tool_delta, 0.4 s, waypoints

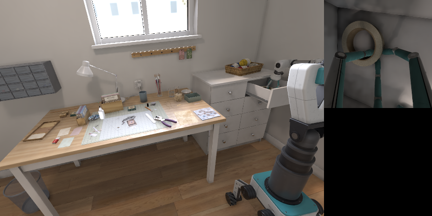R 1051 619 1454, 3 95 31, -11 31 -94, 22, tips 0 -17 200, 16 9 200, -16 9 200. Base. Camera 617, -4 45 89, 100 8 0

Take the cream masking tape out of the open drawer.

R500500500500500500482t500526490i469482485m530483486 B500500500
